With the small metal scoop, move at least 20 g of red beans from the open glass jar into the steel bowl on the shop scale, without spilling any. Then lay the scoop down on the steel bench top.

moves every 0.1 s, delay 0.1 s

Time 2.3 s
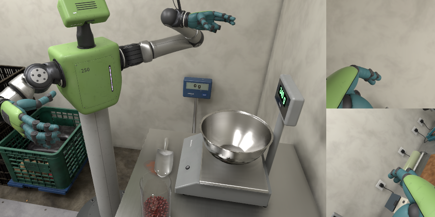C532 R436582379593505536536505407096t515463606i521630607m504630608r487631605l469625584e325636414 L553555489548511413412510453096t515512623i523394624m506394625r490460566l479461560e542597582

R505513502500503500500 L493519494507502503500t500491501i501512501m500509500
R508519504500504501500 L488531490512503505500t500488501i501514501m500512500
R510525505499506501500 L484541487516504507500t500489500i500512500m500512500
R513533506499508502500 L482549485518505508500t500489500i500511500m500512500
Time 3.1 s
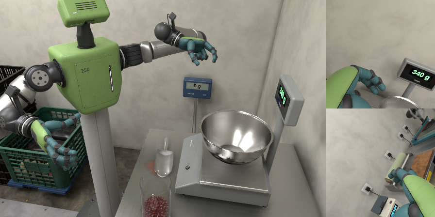C532 R446605383598509518518504402096t515463606i521630607m504630608r487631605l469625584e325645419 L540591478531554422405510469051t515487624i524422626m506419625r490460566l479461560e545597575

R517542508499510502500 L481555482520505510500t500498500m500504500e506504469
R517542508499510502500 L481555481520505510500m500501500e505505466
R518544508499510502500 L481556480521506511500t500493499i500503499m500504499r500500498l500499498e504506465
R517543507499510502500 L481555482519506511500t499500500i500500499m501500500r500500499l500500499e502501468
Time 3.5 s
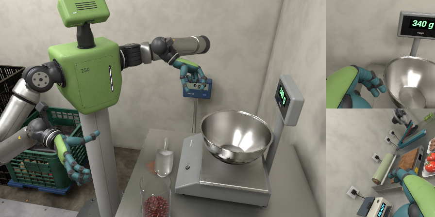C532 R453624386599512503503504400096t515463606i521630607m504630608r487631605l469625584e335664426 L530617471515579441402503479044t515483624i524425626m506424625r490460566l479461560e547599561

R517542508499510502500 L479556484518506510500t500499500i500499500m501500500e501504469
R518543508499510502500 L477557487516506509500m500499500r500500501l500500501e501512470
R518543507499510502500 L476558491512507508500e500519475
R517541507499510502500 L474556497508508507500e500522484
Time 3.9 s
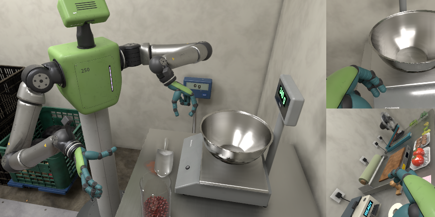C532 R461643388598514489488502401096t515463606i521630607m504630608r487631605l469625584e348682440 L520642465498593462401493488042t515482624i524425625m507424625r490460566l479461559e548602547

R517540507499509502500 L471555503505509506500e499525490
R515535506499508501500 L471550509500510503500e499525499
R512529505499507501500 L472543513497510501500
R509522504500505501500 L479533510498507501500
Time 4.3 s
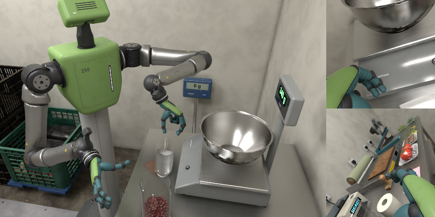C532 R467658391596516477477501403096t515463606i521630607m504630608r487631605l469625584e359692458 L509663466488594468401487499042t515482624i524424625m506424625r490460566l479461560e548613542

R506515502500504501500 L487523503500504501500
R503509501 L493513500501502501500
hold
hold
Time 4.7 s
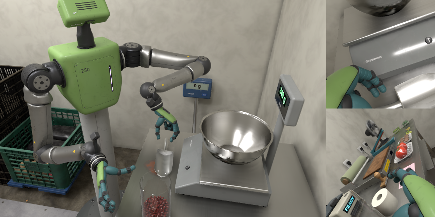C532 R470665392594517471471500404096t515463606i521630607m504630608r487631605l469625584e364695467 L502674469485594468401486507042t515482624i524425625m506424625r490460566l479461560e547619542

L500499500
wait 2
R509503500500503500500t500505505i500495505m500495505r500494505l501496505e511501501 L500510498495500500500
R519506499500507500500e523502502 L501521496491500501500
R528509498500511500500i500495504m500495504e534501500 L502526497489500501500
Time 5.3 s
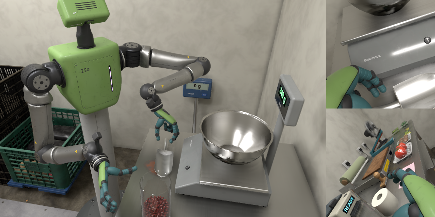C532 R472666391593517468468500405096t515466609i521628609m504628610r487628607l470623586e366695467 L502677468485592464401486507042t515482624i524425625m506424625r490460566l479461560e547621543

R533511495500513500500i500498501m500499500e540499496 L501525497489500501500
R534511492501514500500t500503501i500496502m500498500e541495490 L500520497491500501500
R533511489501514500500t501500500i500499500m500499501e540492485 L500515498493499501500
R527509488500512500500t500501500i500499500m500500501e536492489 L500508499
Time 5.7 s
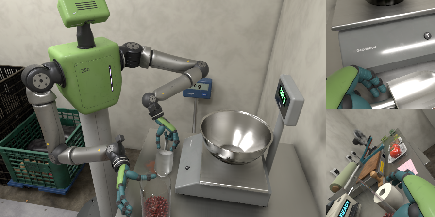C532 R484670389587518453452500412096t515469611i521624612m504625612r487625609l470621588e382694465 L503686466483586453401486509042t515481624i524425625m506424625r490460566l479461560e546628548

R520507489500509500500t500505503i500498501m500499501e529493496 L500502500499500500500
R514506492500507500500t500500501i500501500m500500501e522493496 L500500500
R510505494500505500500t500500501m500499500e514494493
R505502496500503500500t500501501i500501500m500499501r500495504l501495505e508496494
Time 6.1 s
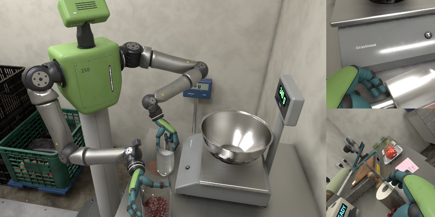C532 R494674384578517440439500421096t515471613i521622613m504624614r487625609l470621588e395691461 L503688466483585450401486509042t515481624i524425625m506424625r490460566l479461560e546629549

R502501498t500499499i500501500m500500499r500499500l501500500
Rm500501500r500501499l500501499
Rt499498499 Lr499500500
hold
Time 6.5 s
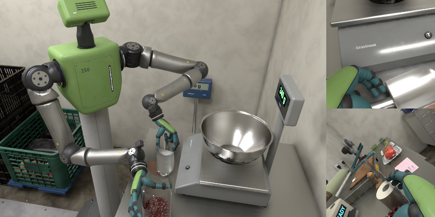C532 R495674383577517438438500422096t516469612i521624613m504624613r487624610l471620589e397690460 L503688466483585450401486509042t515481624i524425625m506424625r490460566l479461560e546629549

hold
Rt500499499i500495503m500496502r500497502l501497503 Lt500497500i500503500m500502500
Ri500493504m500494504r500495504l501495505 Lt500495500i500505500m500504500
Ri500494504 Li500505500r501500500
Ri500496503m500495503r500496504l500496504 Lt500496500i500505500m500504500
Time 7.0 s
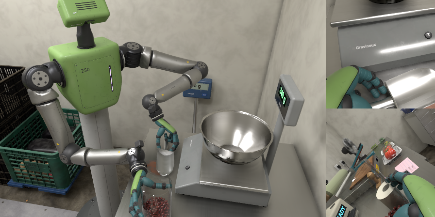C532 R495674383577517439438500422096t515468611i521620615m504621616r487622611l471618591e397690460 L503688466483585450401486509037t515479624i524427625m506426625r489460566l479461560e546629549

Ri500497502m500495503r500495504l500495504 Lt500496500i500505500m500504500
Rt500501500i500496503m500496503r500494504l500495504 Li500505500m500504500
Ri500496503m500496503r500493504l500495504 Lt500496500i500505500m500504500
Ri500496503m500496503r500494503l500495504 Lt500496500i500505500m500504500
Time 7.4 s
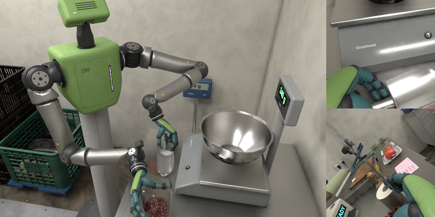C532 R495674383577517439438500422096t515468611i521615619m504615620r487615617l472611597e397690460 L503688466483585450401486509026t515474624i524434625m506432625r490460566l479461560e546629549

Rt500499500i500494503m500495503r500494503l500495503 Lt500496500i500505500m500504500
Ri500494504m500495503r500495503l500495504 Lt500496500i500505500m500504500
Ri500494503m500495503r500496502l500495503 Lt500496500i500501500m500504500
Ri500496502m500495502r500495501l500498502 Lt500496500i500499500m500504500
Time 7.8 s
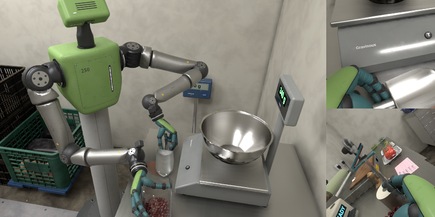C532 R495674383577517438438500422096t515468611i521608623m504609624r488608621l472605602e397690460 L503688466483585450401486509016t515470624i524439626m506437625r490460566l479461560e546629549

Ri500496502m500495501r500495500 Lt500501500m500504501
Ri500501499m500495500r500494500l500499501 Lm500504501
Rm500495500r500495500l500496502 Lm500505500
Rm500495500r500494500l500496502 Lm500506500
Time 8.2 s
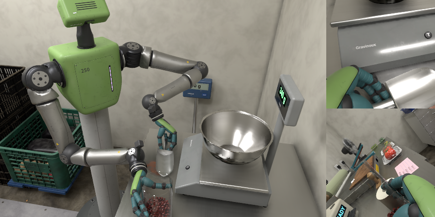C532 R494674383577517438438500422096t515467611i521606624m504603625r488601621l472602604e397690460 L503688466483585450401486509015t515470625i524438626m506442626r490460566l479461560e546629549

Rm500495500r500494500l500498501 Lm500506500
Rm500495500r500494500l500502499 Lt500499500i500501500m500501500
Rm500495500r500494500 Lt500493499i499503499m500502498r500500499l500500499
Rm500495500r500499500 Lt500488497i499505498m500503497r500500497l500500497
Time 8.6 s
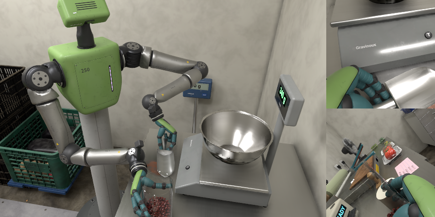C532 R495674383577517439438500422096t515467611i521605624m504597625r488595621l472600604e397690460 L503688466483585450401486509013t515471625i524439626m506446626r490460566l479461560e546629549

Rm500495500 Li499505498m500505497l501500497
Rm500499500l500504498 Lr500500497
Rt500510506i500492502m500497500r500498500 Li500505499r500500497l501499498
Rt501521511i500485504m500493500r500496501l500502499 Ll500500498
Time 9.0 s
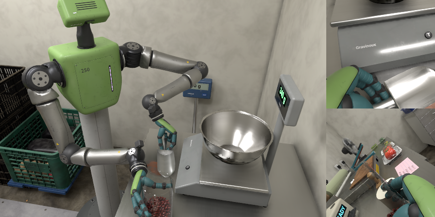C532 R495674383577517439438500422096t515467611i521605624m504594625r488594621l472603603e397690460 L503688466483585450401486509010t515468624i523440625m507446625r491460563l479461557e546629549

Rt502531513i500481504m500490499r500495501l500499501 Lt501490497m499505498r500500497l500500498
Rm500490499 Lr499500497l500500498
Rt501525510m500489499r500494500
Ri499484503m500488499 Lt501489497i499506498m500506497r500499497l500499498
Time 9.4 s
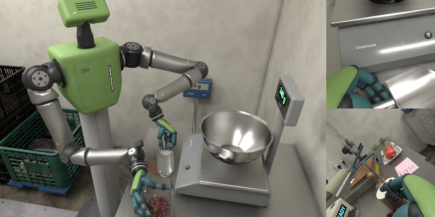C532 R495674383577517439438500422096t515474615i521600626m504594625r488594622l472603603e397690460 L503688466483585450401486509010t515468624i524440625m506446625r490460559l479460554e546629549

Ri499483503r500493500 Lr500499498l500499498
R500498500m500488499r500492500 L500498500
R497491502498498502500 L499491497502502500500t501488497r500499499l500499499
R495482504496496505500 L497481494504504499500l500499499
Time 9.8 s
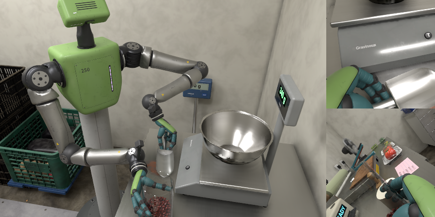C532 R495674383577517439438500422096t516480619i520600626m504593625r487594622l472603603e397690460 L503688466483585450401486509010t515468624i524440625m507446625r490459557l478459552e546629549

R491475507492494508500t498515504m501487499e482500484 L496466491507507498500t502488496i498506498m499506497r500499499e504476485
R488476509490492510500e474500479 L497455488510510497500t502487496r499498499e504466480
R487484510489490512500t495513502i501482503r501494501 L498449485512512495500t502486496i499507498e502462478
R487492511488490512500 L499449485512512494500e499462477
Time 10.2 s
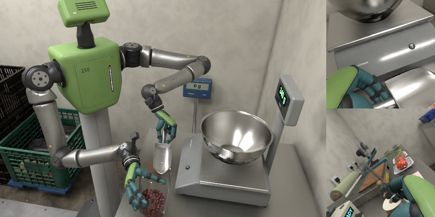C532 R491666386580520443446485418096t517484621i520600626m503593625r487593622l472603603e389690454 L501674462481590460402487518009t515468624i523440625m506446625r490458556l478458551e547619543

R486496511487490512500t494511502r501493501 L501449484513513493500e497462477
R486497510488490512500i500483503r501491500 L502450484513513492500e495463478
R486497510488490512500 L503451485513513491500e493464479
R486498511488490512500 L504451485513513491500e491465480
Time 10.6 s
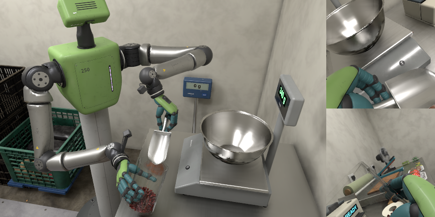C532 R485664391584527453466458416096t515484621i521599626m503593625r487593622l472603603e375690448 L502649456487598485407493536009t516468624i524440625m506446625r490457556l478458551e546603533

R486498511488490512500 L503453485513513492500e489465481
R487497511488490512500 L502454485513513492500e484457483
R487497510488490512500 L500455481513512491500e479449482
R488498509489491511500t497510502i499481503m501487500r501492501 L497459479511510492500e475454480
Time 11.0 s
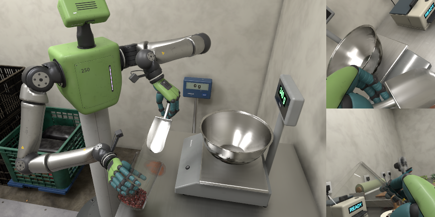C532 R479663396585535460488439422096t515484621i521600626m503593625r487593622l472603603e360685441 L503629450499600506415495553009t516468624i524440625m506446625r490457556l478458551e541586525

R491498508491493509500 L494473479507507494500e479471480
R493498506494495507500 L493487481504504496500e483482483
R496498503497497504500 L495496489e490490490
hold
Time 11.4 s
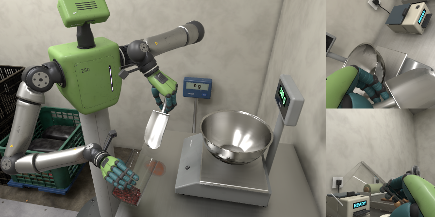C532 R475663399584541464504429429096t516484621i520599626m503592626r487592622l472603603e350679435 L501619441508598517420496560009t516468624i524440625m506446625r490457556l478458551e531572517

hold
hold
hold
hold
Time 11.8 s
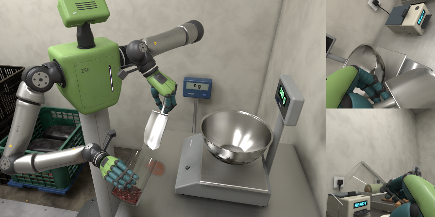C532 R475663399584541464504429429096t516484621i520599626m503592626r487592622l472603603e350679434 L501619441508598516420496560009t516468624i524440625m506446625r490457556l478458551e531571516

hold
hold
Lt501486495m500505498
hold
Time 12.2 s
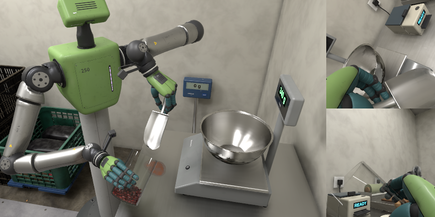C532 R475663399584541464504429429096t516484621i520599626m503592626r487592622l472603603e350679434 L501619441508598516420496560009t516468624i524440625m506446625r490457556l478458551e531571516

hold
hold
Rt495511502
L499501499501500501500
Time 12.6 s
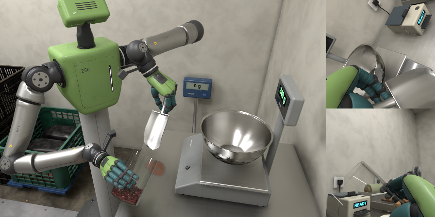C532 R475663399584541464504429429096t516484621i520599626m503592626r487592622l472603603e350679434 L501619441508598516420496560009t516468624i524440625m507446625r490457556l478458551e531571516

R498499500500500500500 L495508492504499502500
R496499500500500499500 L491515486506497503500
R495499499501500499500 L488519484507496504500
R496498500501500499500 L489519484507496504500e484500477
